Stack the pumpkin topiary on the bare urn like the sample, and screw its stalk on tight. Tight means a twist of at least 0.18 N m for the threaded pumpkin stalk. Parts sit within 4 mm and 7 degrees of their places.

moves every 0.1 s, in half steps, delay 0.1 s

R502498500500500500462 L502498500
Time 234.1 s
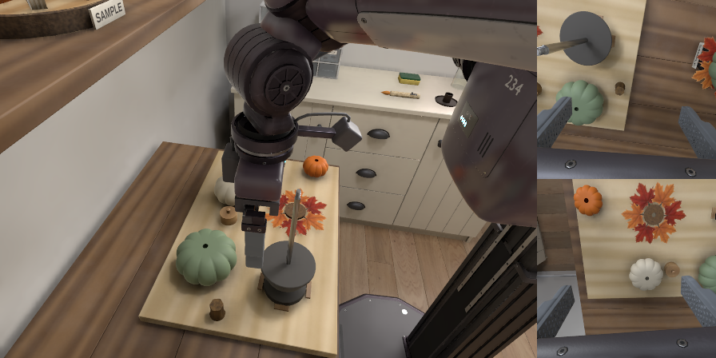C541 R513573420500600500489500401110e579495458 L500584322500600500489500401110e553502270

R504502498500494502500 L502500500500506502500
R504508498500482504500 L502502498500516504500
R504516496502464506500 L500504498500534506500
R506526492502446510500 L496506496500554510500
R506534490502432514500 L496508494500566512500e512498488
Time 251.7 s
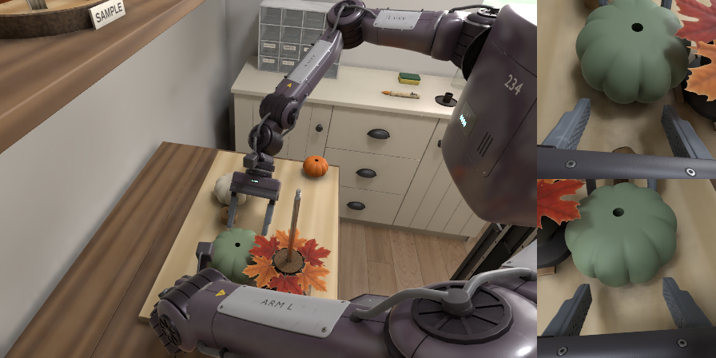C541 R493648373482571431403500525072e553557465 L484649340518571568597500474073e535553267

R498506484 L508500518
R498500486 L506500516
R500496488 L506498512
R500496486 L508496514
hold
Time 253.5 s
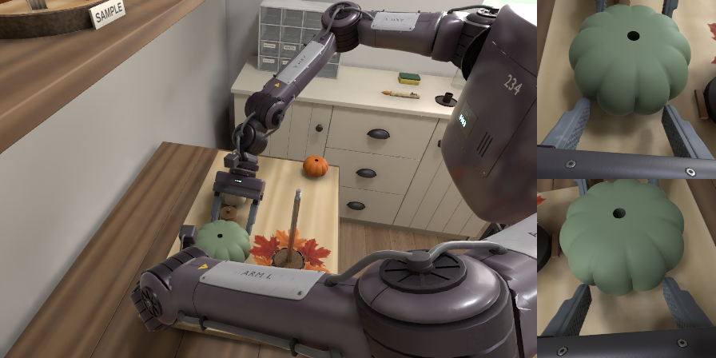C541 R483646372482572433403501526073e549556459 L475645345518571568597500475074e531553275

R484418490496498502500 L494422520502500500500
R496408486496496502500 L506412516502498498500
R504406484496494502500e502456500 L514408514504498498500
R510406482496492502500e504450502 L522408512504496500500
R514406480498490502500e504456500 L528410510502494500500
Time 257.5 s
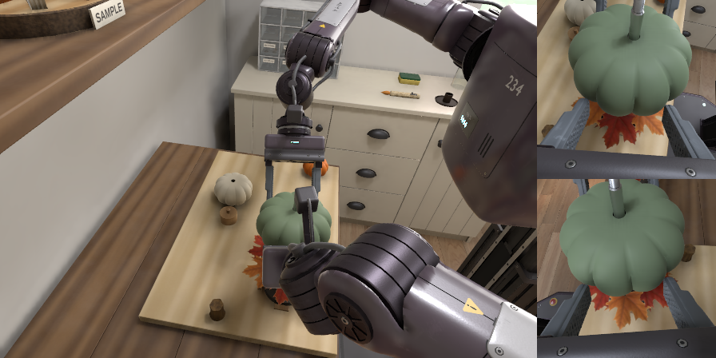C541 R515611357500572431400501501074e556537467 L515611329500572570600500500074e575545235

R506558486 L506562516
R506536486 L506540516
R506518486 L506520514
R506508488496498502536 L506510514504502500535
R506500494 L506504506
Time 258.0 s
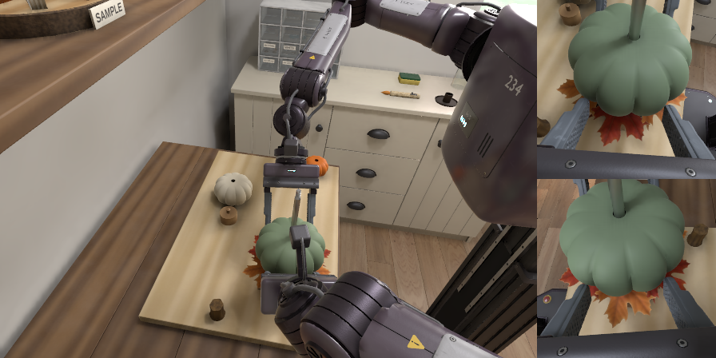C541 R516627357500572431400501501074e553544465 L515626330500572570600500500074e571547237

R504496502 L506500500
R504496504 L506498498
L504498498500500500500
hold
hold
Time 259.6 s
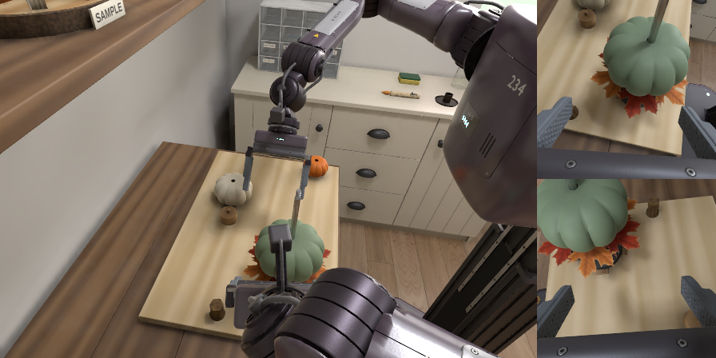C541 R503622382482575436404500527110e565541476 L503611317503573568600500496109e570543237

R425526595510546496500 L418454483494508500500
R431530593510544494500 L426456485494506502500
R435538585510542496500 L448466489494504502500
R445546573508536496500 L470478494
R467546546506522498500 L486490496
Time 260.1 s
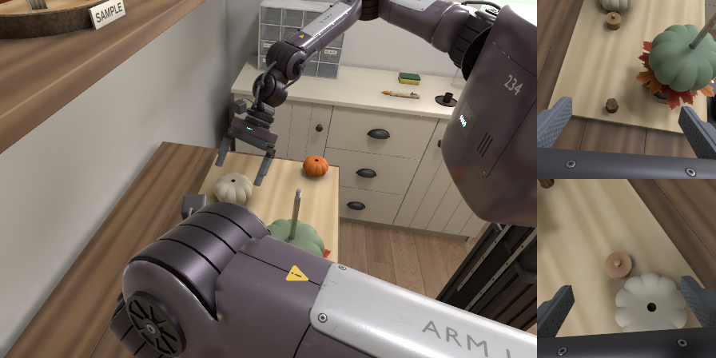C541 R483633406464581454422501563110e566544477 L485601314506576564600499491109e556535247

R488536518502510500500
R500518502
R504504500
hold
hold
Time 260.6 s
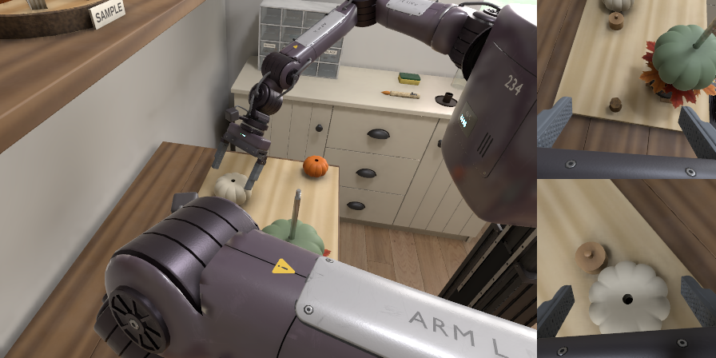C541 R481638409462582457425500566110e565546477 L484601313506576564600500491109e555535247

R502504500
R500512500
R500520500
R502524500
R502526500
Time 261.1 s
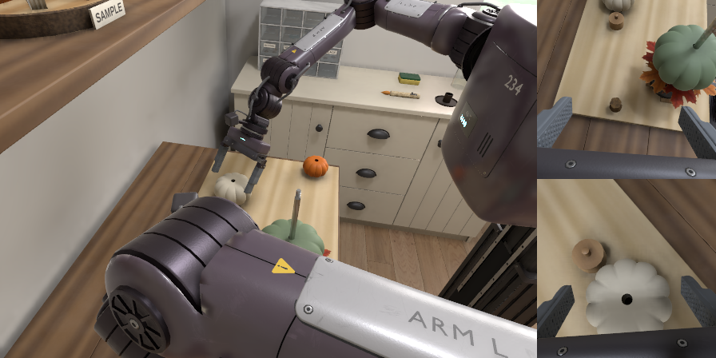C541 R481642409462582457425500566110e563548476 L484601313506576564600500491109e555535247

R502526500
R502524500
R504524500
R502522500e486506488
R502520502e486504488
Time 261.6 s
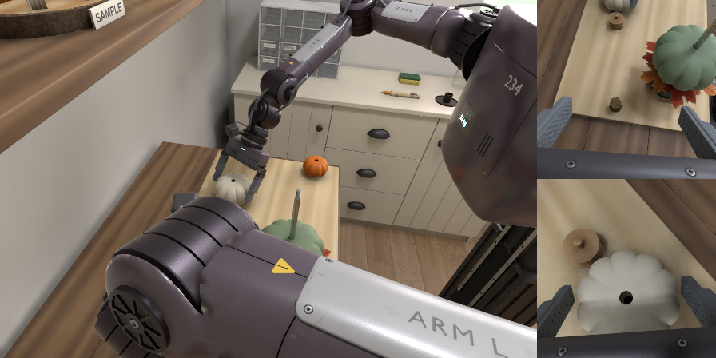C541 R481649408462582457425500566110e561551474 L484601313506576564600500491109e555535247

R502514502e492506492
R502510502e494510494
hold
R504500500
hold
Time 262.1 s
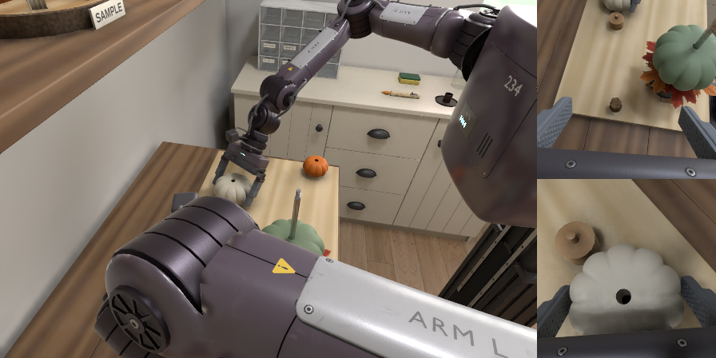C541 R481652409462582457425500566110e561552473 L484601313506576564600500491109e555535247

R502498500500500500477
hold
hold
hold
hold
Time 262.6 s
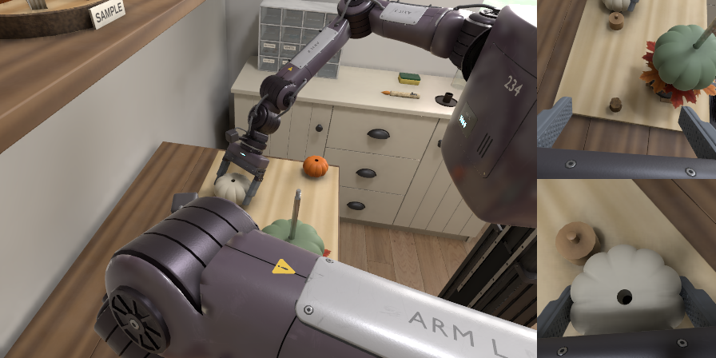C541 R481652408462582457425500566098e561552473 L484601313506576564600500491109e555535247

hold
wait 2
R502484502
R504464500
R506436494500498500500
R508414486500496500500
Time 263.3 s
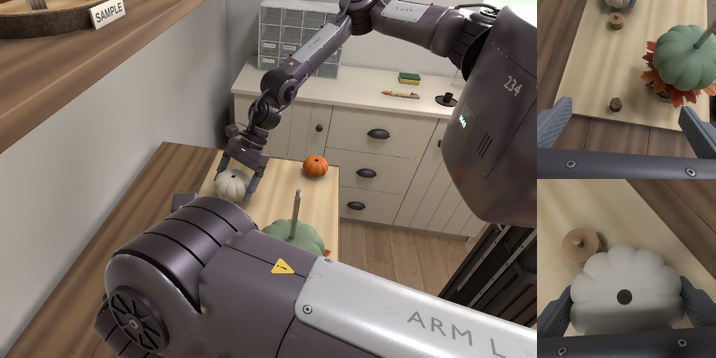C541 R481644408462582456425500566097e563549475 L484601314506576564600500491109e555535247

R516404474500494500500
R523404460500494500500
R525408452500494500500
R529414446500494500500e496458490
R533420440500492500500
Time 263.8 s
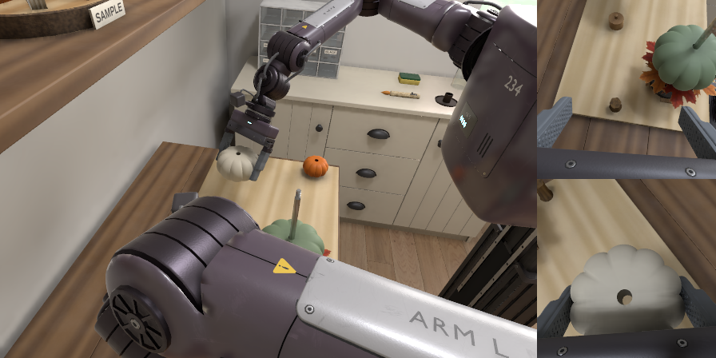C541 R487619397464582455421500562097e566538476 L484601313506576564600500491109e555535247

R533422434500492500500
R535424432500494498500
R537426430500492500500
R537428430500492500500
R537430428500494500500
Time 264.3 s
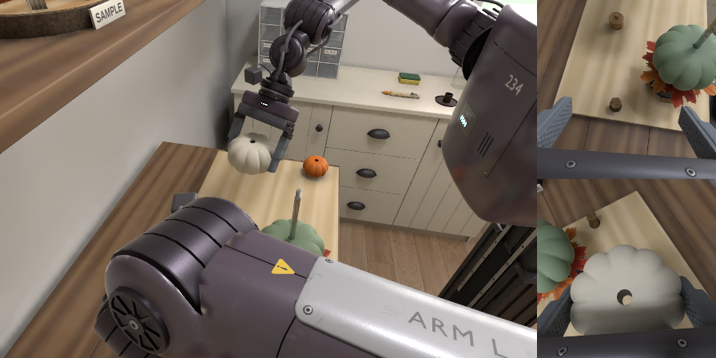C541 R496598378468582453417500556097e562528471 L484601313506576564600500491109e555535247

R539434427500494500500
R541438425500492500500e481460456
R543444421e479460450
R543452417498496500500e475470446
R543468417498496500500e475474444
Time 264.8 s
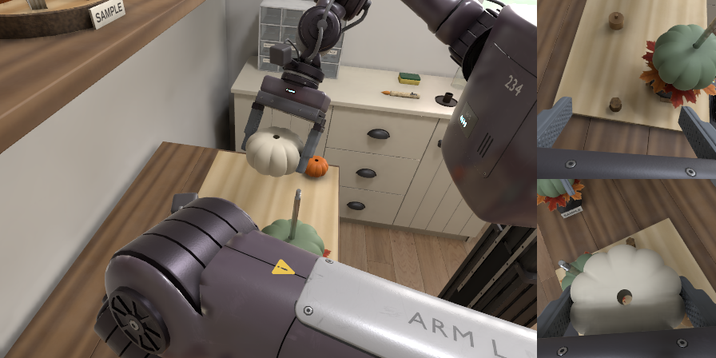C541 R507582355470582451414500551097e557518458 L484601313506576564600500491109e555535247

R541480421
R533490440500498500500
R522498464
R512500486
hold
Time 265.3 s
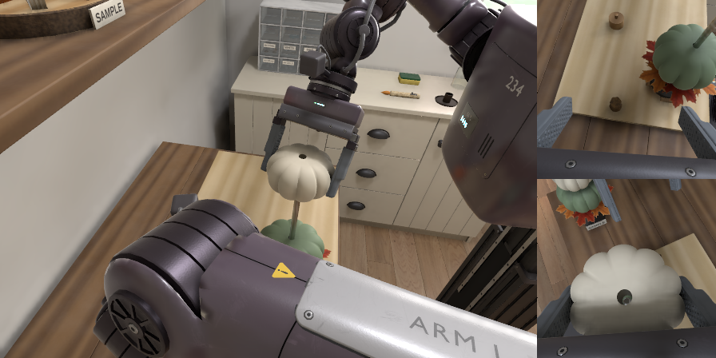C541 R514580341471582451413500550097e552514448 L484601313506576564600500492109e555535247

hold
hold
R504500500
R504504500
R504510502
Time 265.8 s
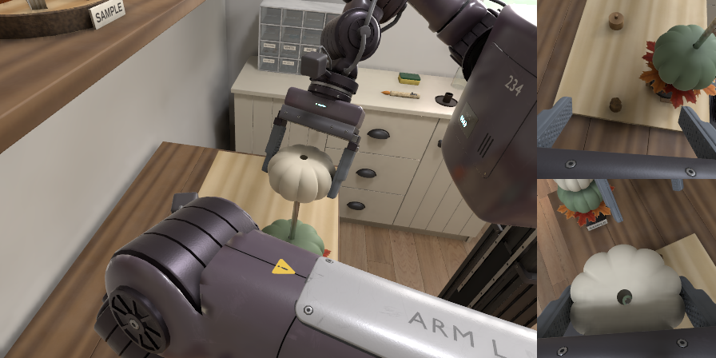C541 R514580341472582451413500550097e552514447 L484601313506576564600500491109e555535247

R502516504
R502520504
R502524502
R502538502
R502554502
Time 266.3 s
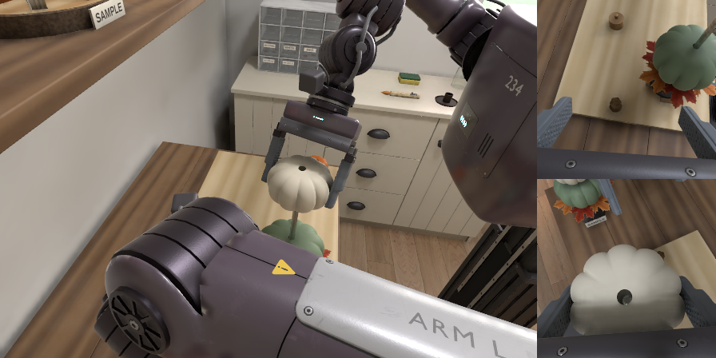C541 R514588341472582451413500550097e550518447 L484601313506576564600500491109e555535247

R504566502
R504570502
R502568502
R502560502e486528492
R504542502
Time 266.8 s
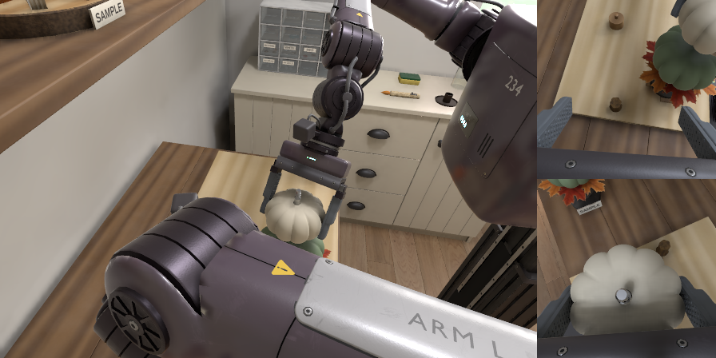C541 R514607341472582451413500550097e546527446 L484601313506576564600500491109e555535247

R504526502
R502514502
R502508502500500500512
hold
hold
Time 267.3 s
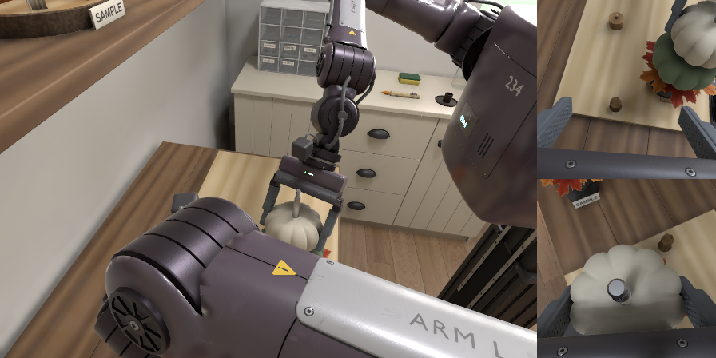C541 R514611341472582451413500550097e545529445 L484601313506576564600500491109e555535247

hold
hold
hold
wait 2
R506488508
R510476516
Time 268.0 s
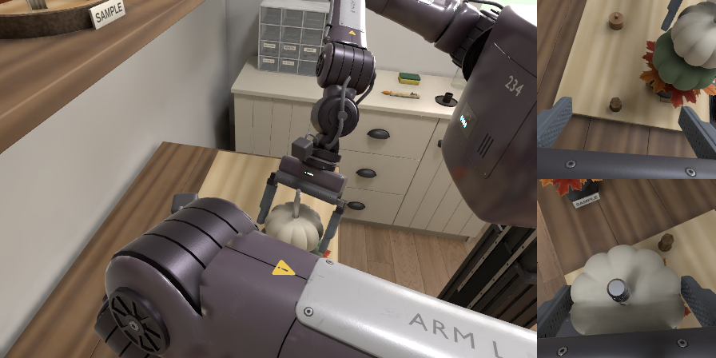C541 R514611341472582451413500550109e545529445 L484601313506576564600500491109e555535247

R516460526
R523446538
R527448554500498500500
R529464570500494500487
R529496584500488500500e555508579
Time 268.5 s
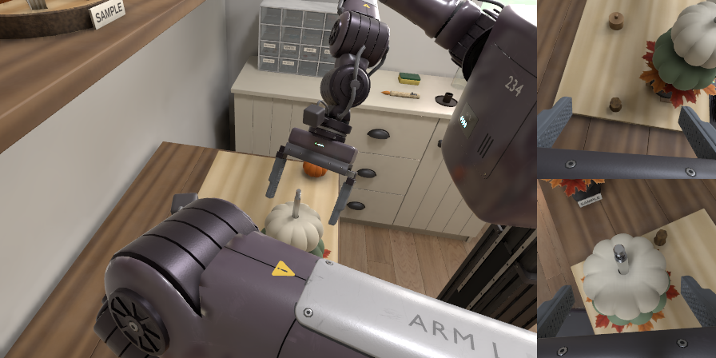C541 R519600351472582450413500549109e555524460 L484601313506576564600500491109e555535247

R527524594500484500500e563524585
R527536596500484500500e567536581
R527540596500484500500e573540575
R527540596500484500500e579540567
R527538596500484500500e583538557
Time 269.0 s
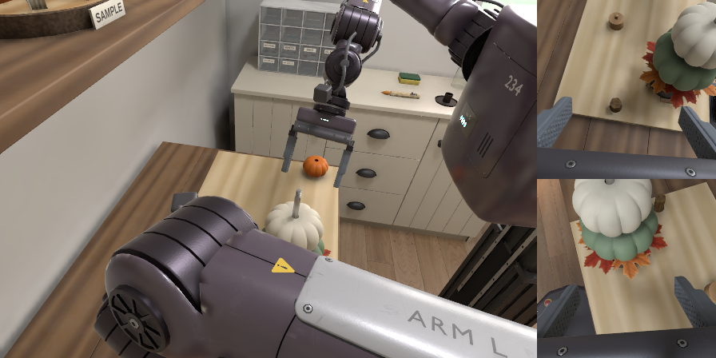C541 R526607377479582446407500536096e576533482 L484601314506576564600500491109e555535247

R527538596500482500500
R525538596500482500500
R525538596502484500500 L502498502
R525540596502484500500
R525540596502484500500
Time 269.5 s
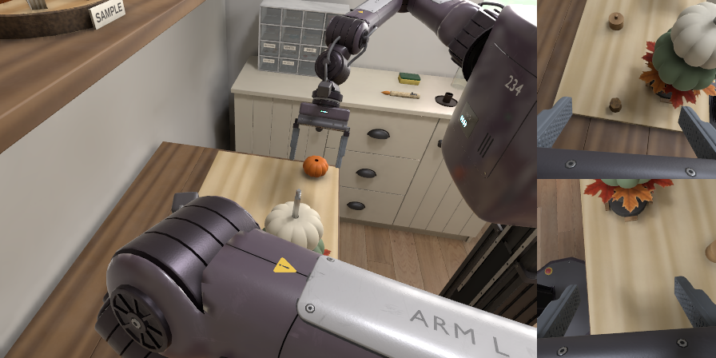C541 R533618404488582444402499520096e599544492 L484601314506576564600500491109e555535247

R527542596502484498500
R525544594500482500500
R523548590500484500500
R523554582502486500500
R519556570502486500500
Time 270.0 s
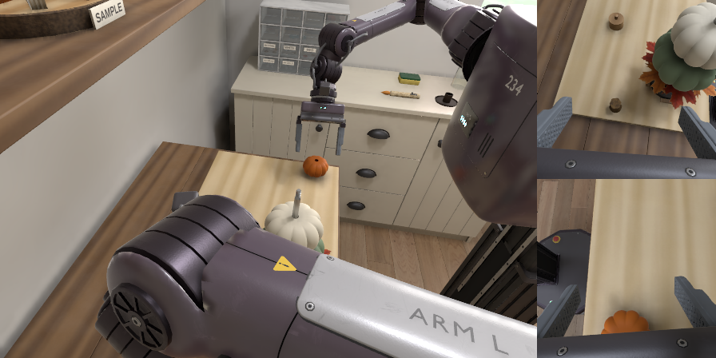C541 R540631430497582442400500505096e610549493 L484601314506576564600500491109e555535247

R513548544
R506534516
R502518502
hold
hold
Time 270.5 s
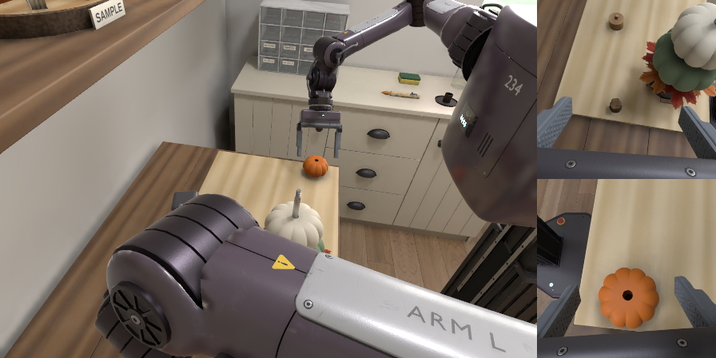C541 R542641438500582443400500500096e609550493 L484601314506576564600500491109e555535247

hold
hold
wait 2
R500498498
hold
hold
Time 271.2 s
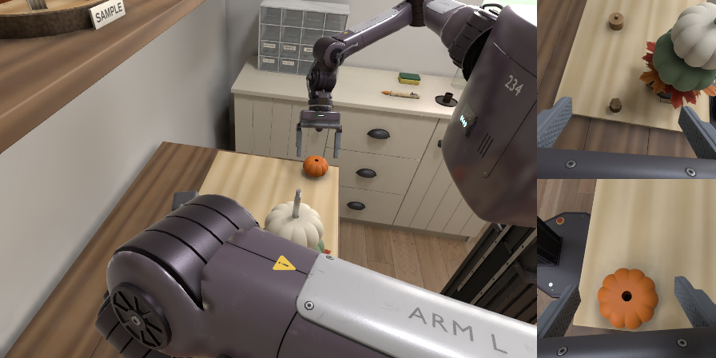C541 R542640438500582443400500501096e609550493 L484601314506576564600500491109e555535247

hold
R504504498500494500500
R504510498500490500500
R504520498500490500500
R504526500500490500500
R502526500
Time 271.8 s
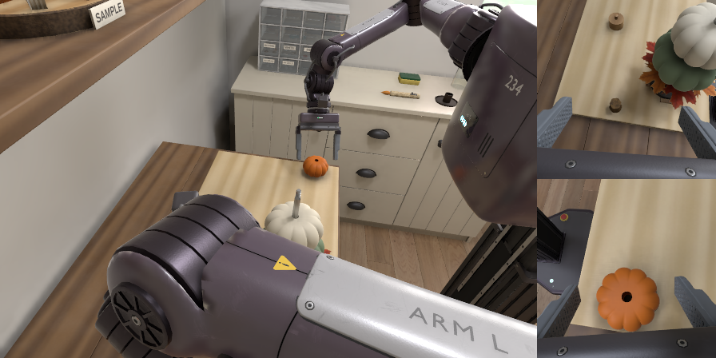C541 R542644438504582443400500494096e604549493 L484601314506576564600500491109e555535247

R502526500
R504526500
R504524500e486510496
R502518500e490512498
R502510500e492510500
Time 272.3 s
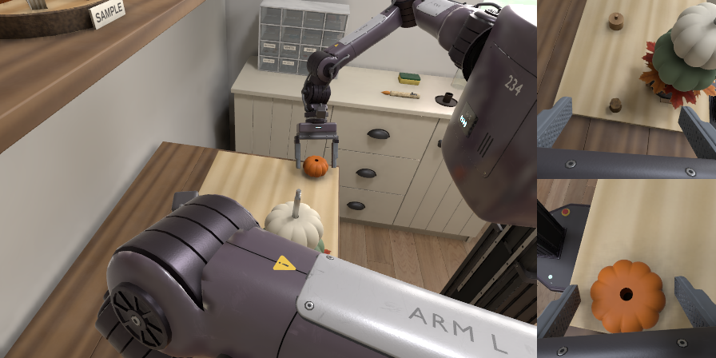C541 R542651438505582443400500492096e601550492 L484600314506576564600500491109e555535247

hold
R502500500
hold
R502500500500500500464
hold
hold
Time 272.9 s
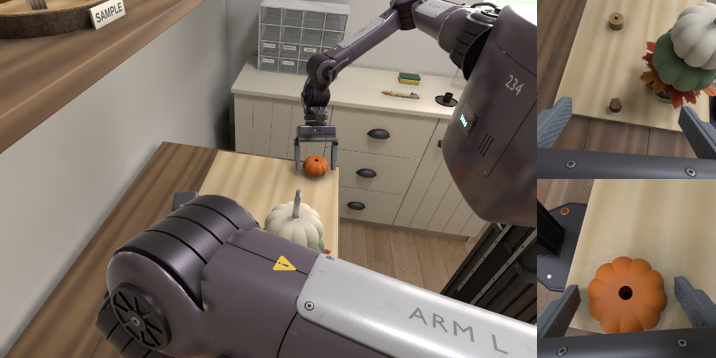C541 R542652438505582443400500492096e600552492 L484601314506576564600500491109e555535247

hold
hold
hold
hold
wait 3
R502482498
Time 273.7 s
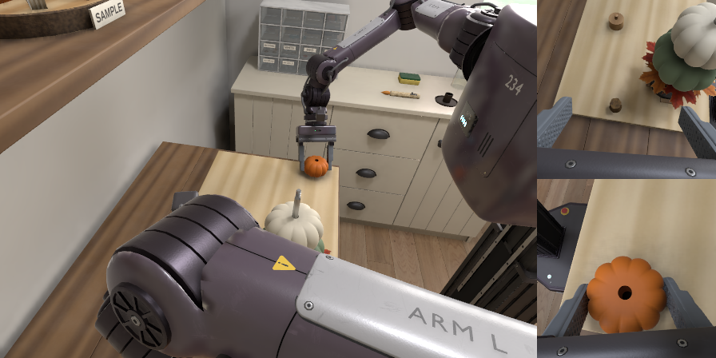C541 R542652438505582443400500492072e600552492 L484601314506576564600500491109e555535247

R502464498
R500440492
R496418482
R492412466
R489414450
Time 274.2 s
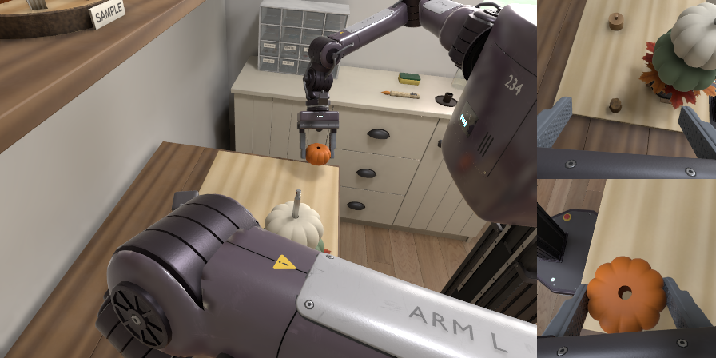C541 R541635434504582443400500492072e606550493 L485600314506576564600500491109e555535247

R487420438
R485426430
R481434424
R481438420e448474491
R481440418e442470485
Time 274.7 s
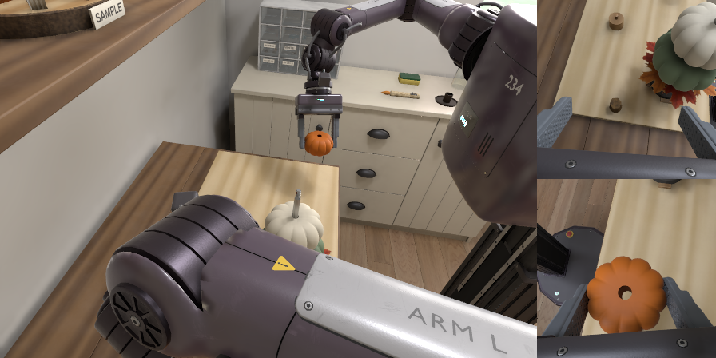C541 R536617416505582443400500492072e600547492 L484601314506576564600500491109e555535247

R479444418e438472483
R479446416e432476475
R479446416e432472471
R481446416
R481446416
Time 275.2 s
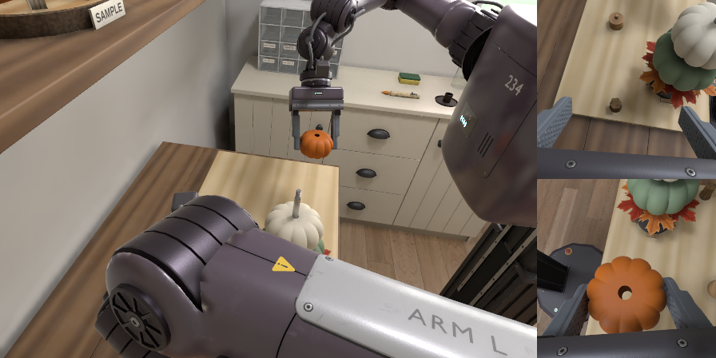C541 R529600391505582443400501492072e579537485 L484601314506576564600500491109e555535247

R479446416
R479448416
R479452416
R479454414
R477458412e443470431
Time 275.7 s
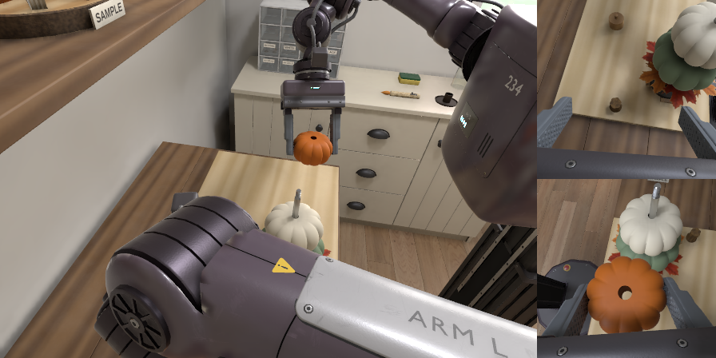C541 R523588369505582443400501492072e565531474 L484601314506576564600500491109e555535247

R477462410e447470425
R479472412e451478423
R481482418
R485492440
R492498464
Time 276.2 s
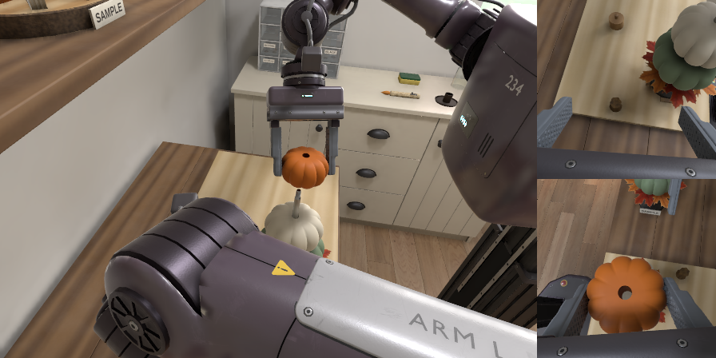C541 R516580345505582443400501492072e550524454 L484601313506576564600500491109e555535247

R498498486
R502498498
hold
hold
hold
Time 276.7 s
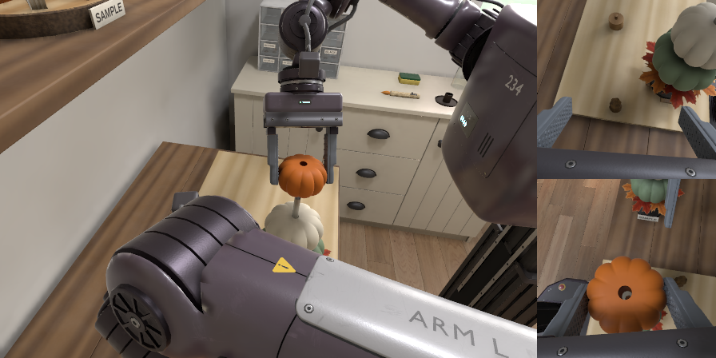C541 R516580341505582443400500492072e548524449 L484601314506576564600500491109e555535247

hold
R504500504
R504500506
hold
hold
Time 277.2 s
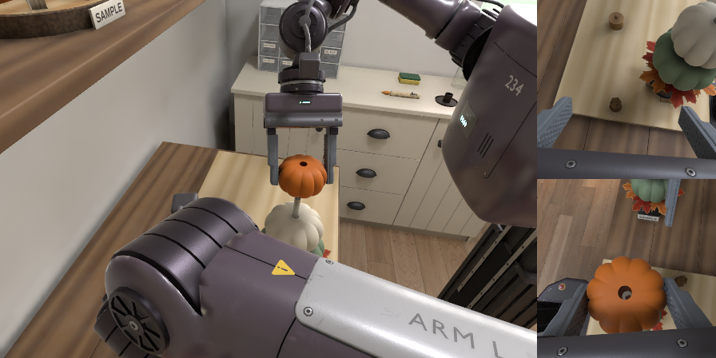C541 R516581342505582443400500492072e548524449 L484601313506576564600500491109e555535247

hold
R502500502
R502504502
R502512502
R502518504
R502522504
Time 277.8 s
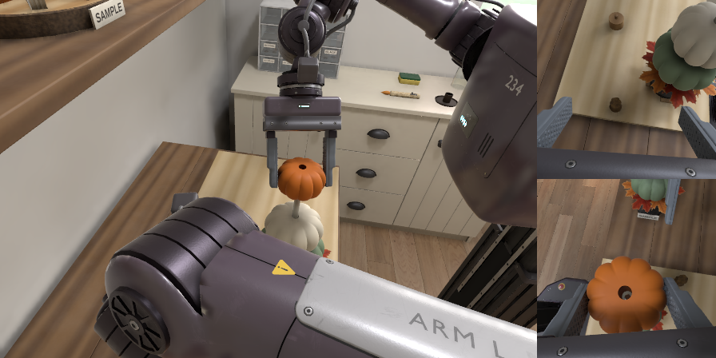C541 R515583342505582443400500492072e548524449 L484601313506576564600500491109e555535247

R502528502
R504540502
R504548502
R504544502
R504530502
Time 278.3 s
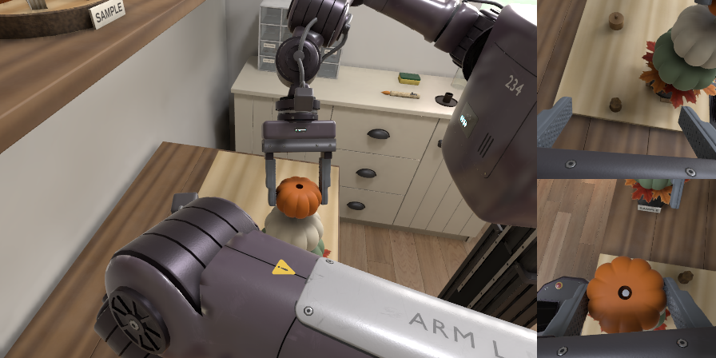C541 R515594342505582443400500492072e546530450 L484601313506576564600500491109e555535247

R502516502
R502508502500500502525
hold
R504500502500500500500
hold
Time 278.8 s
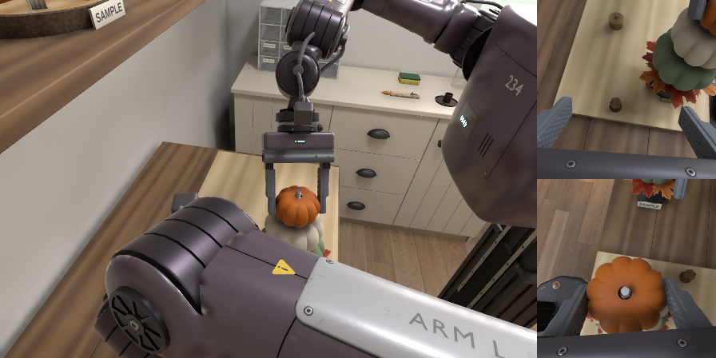C541 R515597342504582443400500492072e546532450 L484601313506576564600500491109e555535247

hold
hold
hold
hold
R502492508 L500506504496492500460
R502482514 L498516508490480500460
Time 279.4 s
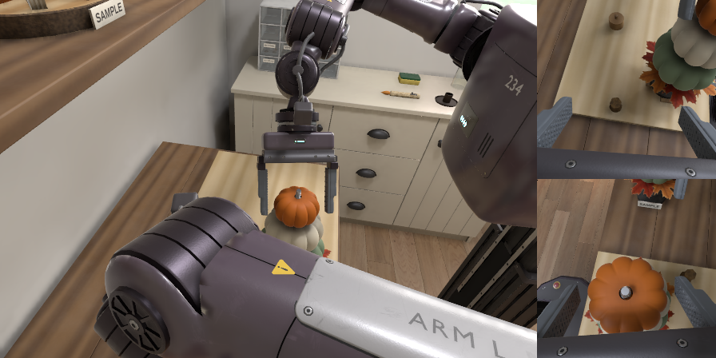C541 R516597342505582443400500492097e546531450 L484601313505577564600500492109e555535247

R500468522 L496528516482462500460
R500460530 L494540520476448498500
R495460542498502500500 L494546520474440496460
R487468554498506500513 L494548520472438492463
R477492562498512500500 L494550520472436488500e456490535
